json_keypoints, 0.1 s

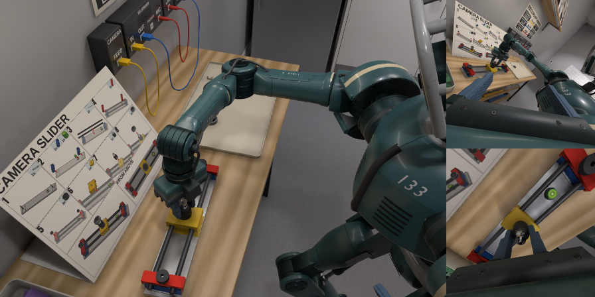R 493 -124 79, 1 -1 -100, -81 -59 0, 33. L 307 243 307, 19 -97 -13, -88 -22 42, 110. Base. Camera 482 395 792, -11 -69 -71, -99 15 0
{"right": {"points": [492.1, -123.1, 198.9, 514.0, -108.4, 78.9, 471.6, -139.5, 78.9]}, "left": {"points": [285.0, 359.6, 321.9, 250.0, 228.2, 334.0, 364.5, 257.0, 279.4]}, "base": [0.0, 0.0, 0.000]}

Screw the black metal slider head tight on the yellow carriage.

{"right": {"points": [492.6, -122.9, 198.9, 515.9, -120.3, 78.9, 469.7, -127.4, 78.9]}, "left": {"points": [285.2, 359.5, 322.1, 250.3, 228.2, 334.3, 364.7, 257.0, 279.6]}, "base": [0.0, -0.1, 0.000]}
